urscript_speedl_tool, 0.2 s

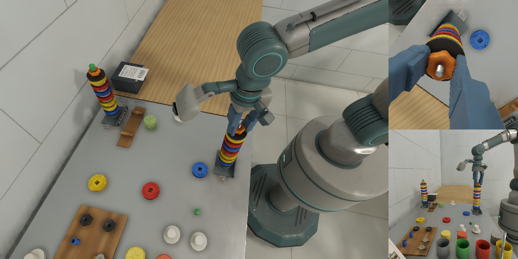R 128 475 321, 0 100 0, -97 0 -26, 29. Camera 714, 3 83 55, 100 -4 0

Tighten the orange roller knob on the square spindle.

speedl(in_tool([-0.027, -0.009, 0.000, -0.01, 0.00, 2.03]), a=5)
rq_move(255)
